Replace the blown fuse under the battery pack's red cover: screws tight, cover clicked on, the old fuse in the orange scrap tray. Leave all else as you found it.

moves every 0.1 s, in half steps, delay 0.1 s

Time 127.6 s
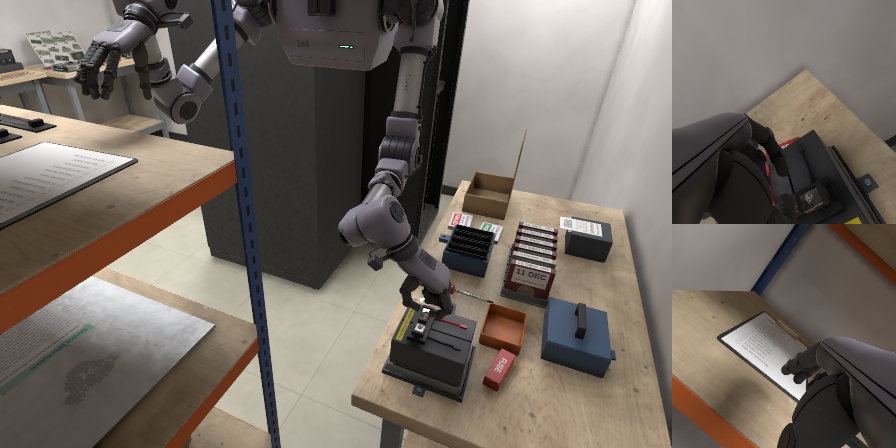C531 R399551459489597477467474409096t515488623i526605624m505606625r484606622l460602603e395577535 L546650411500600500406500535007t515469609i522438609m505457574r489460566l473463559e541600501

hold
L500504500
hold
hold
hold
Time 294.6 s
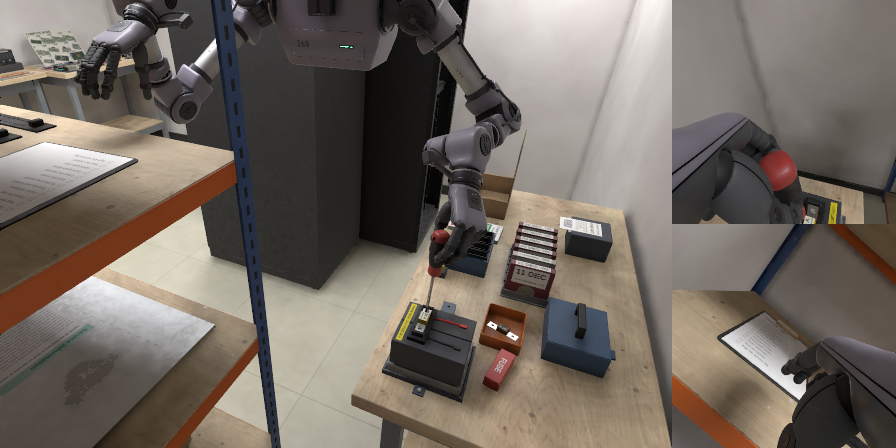C531 R399551459489597477467474409096t515488623i526605624m505606625r484606622l460602603e395577535 L551618421460591489478502598024t513473624i522434625m505434625r488457556l472459551e607584521

L500498506
L499498504
hold
L498500501
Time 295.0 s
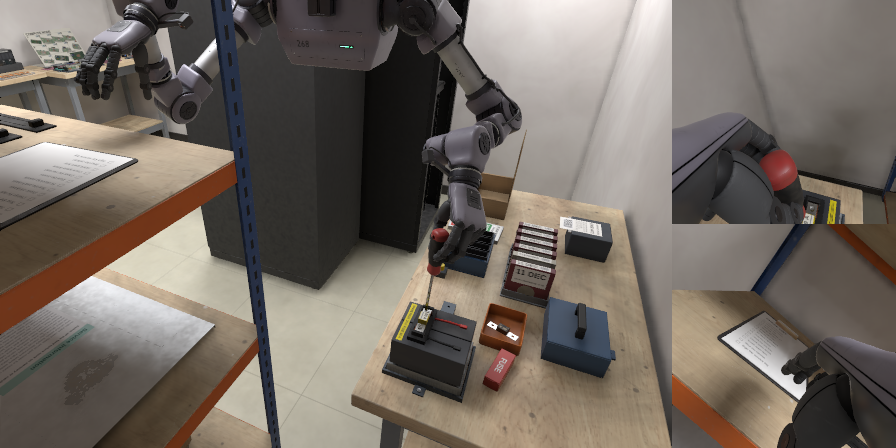C531 R399551459489597477467474409096t515488623i526605624m505606625r484606622l460602603e395577535 L551618422460591489478502598024t514473624i522434625m505434625r488457556l472459551e608583522

Lt507464485
hold
hold
L502498499
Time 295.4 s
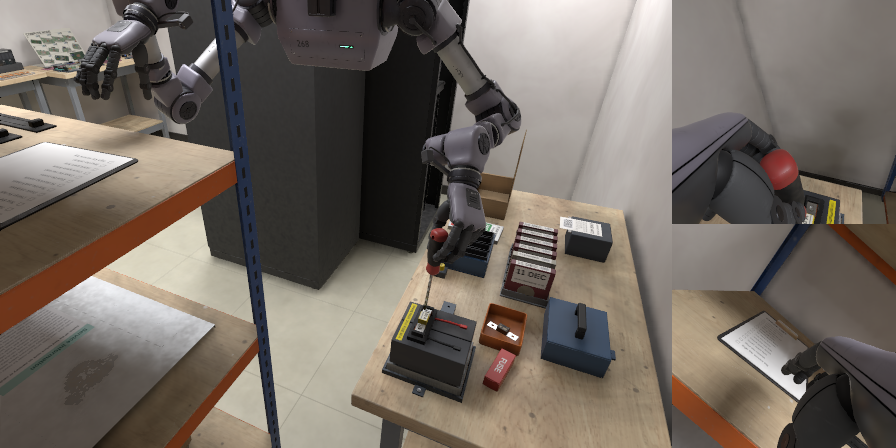C531 R399551459489597477467474409096t515488623i526605624m505606625r484606622l460602603e395577535 L551618422460591489478502598024t516473624i522434625m505435625r488457556l472459551e607584522

L504498499
L504498499
L504500499
hold
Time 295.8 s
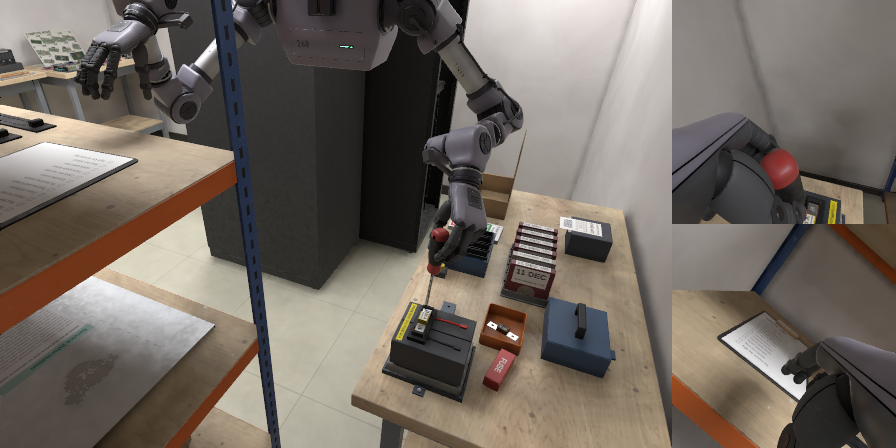C531 R399551459489597477467474409096t515488623i526605624m505606625r484606622l460602603e395577535 L552618422460591489478502598024t517473624i522434625m505435624r488457556l472459551e608583522

hold
hold
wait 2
L500490500
L500482500
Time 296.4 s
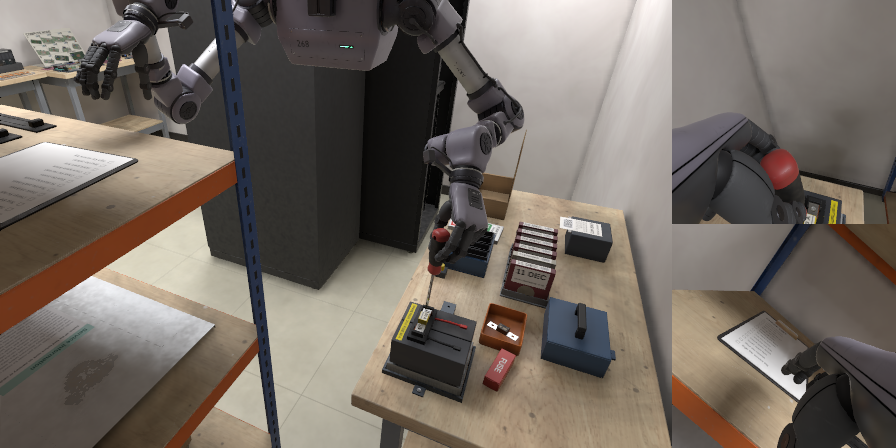C531 R399551459489597477467474409096t515488623i526605624m505606625r484606622l460602603e395577535 L552618422460591489478502598024t517473624i522434625m505435624r488457556l472459551e609582522

L500474500
L504472499499498498500
L525476492495494491500
L550486486489488480500
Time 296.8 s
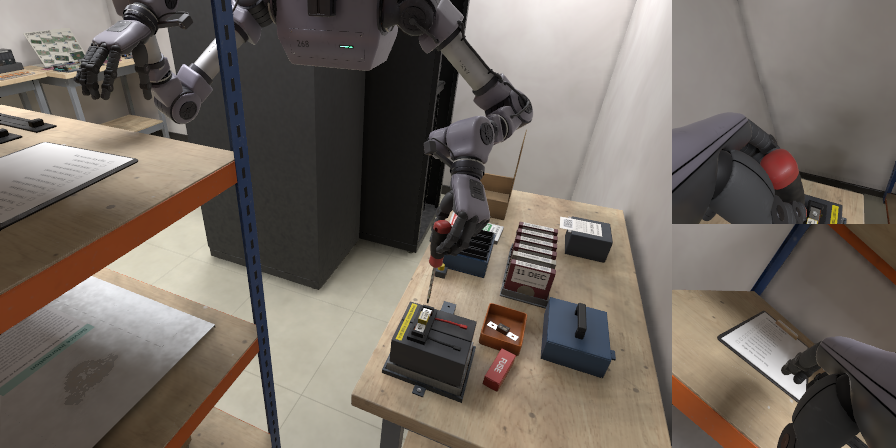C531 R399551459489597477467474409096t515488623i526605624m505606625r484606622l460602603e395577535 L553613422461591488477503597024t517473624i522434625m505435624r488457556l472459551e612578520

L575506486486482469500t503463484
L592522491483478459500
L597536507484480451500
L591544521489484445500
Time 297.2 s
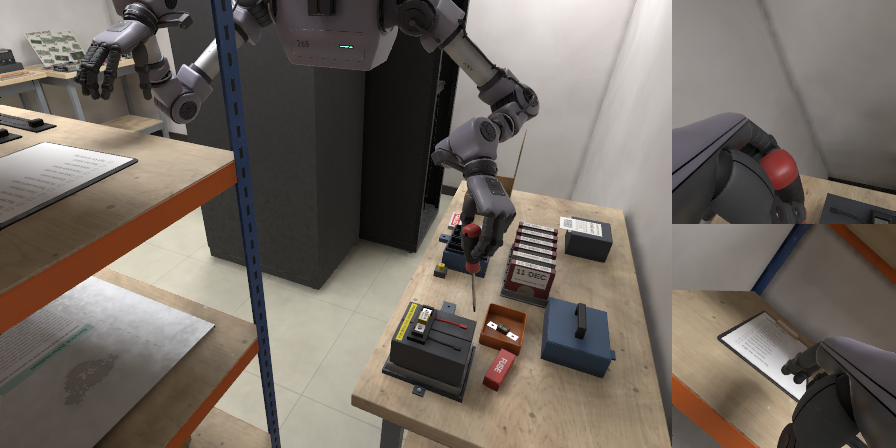C531 R399551459489597477467474409096t515488623i526605624m505606625r484606622l460602603e395577535 L570615419486596475468519593024t516473624i522434625m505435624r488457556l472459551e616575521

L581552537493488439500
L568556549496494436500
L550562564501500437500
L531566570506504439500
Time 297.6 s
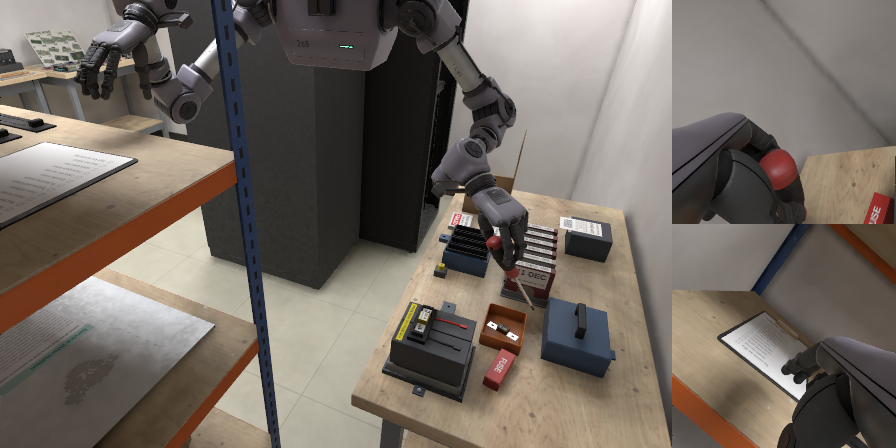C531 R399551459489597477467474409096t515488623i526605624m505606625r484606622l460602603e395577535 L588625427529591471474537589024t516473624i522434625m505435625r488457556l472459551e608583533

L510570577510510440500
L494572580513516443500
L479578585516522446500
L467578580516524453500
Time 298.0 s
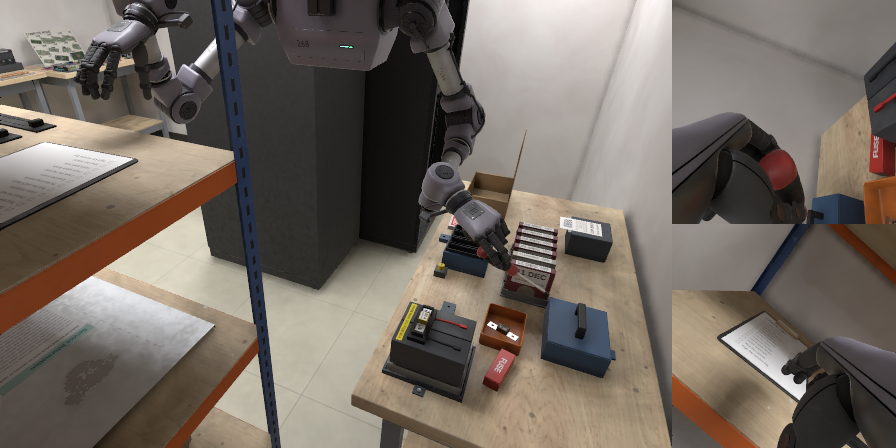C531 R399551459489597477467475409096t515488623i526605624m505606625r484606622l460602603e395577535 L590639443562574473498536593024t516473624i522434625m505435625r488457556l472459551e594591549

L459576574517524461500
L454576574519524467500
L453574570518524471500
L451578568519526475500
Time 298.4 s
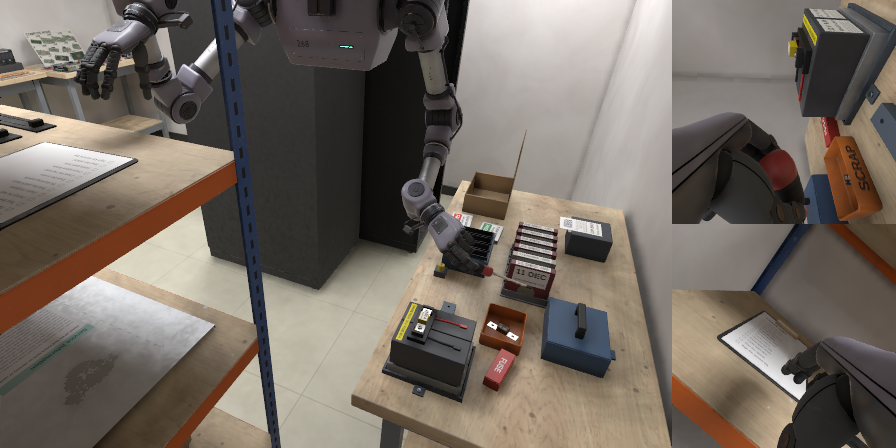C531 R399551459489597477467474409096t515488623i526605624m505606625r484606622l460602603e395577535 L582655459576558470522521595024t516473624i522434625m505435625r488457556l472459551e581593561

L449580565519524479500
L454582559515522482500
L462578546511518488500
L471572534510514493500
